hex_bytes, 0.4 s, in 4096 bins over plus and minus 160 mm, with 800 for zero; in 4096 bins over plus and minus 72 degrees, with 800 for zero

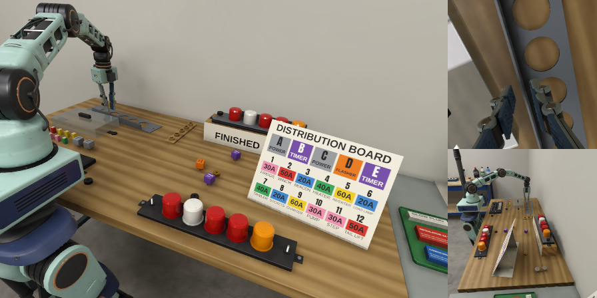R -509 491 1204, 0 100 -1, 49 1 87, 24. Base. Camera 558, 4 49 87, 100 -8 0

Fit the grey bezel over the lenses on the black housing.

7FD7F5965800800800D3C800800800
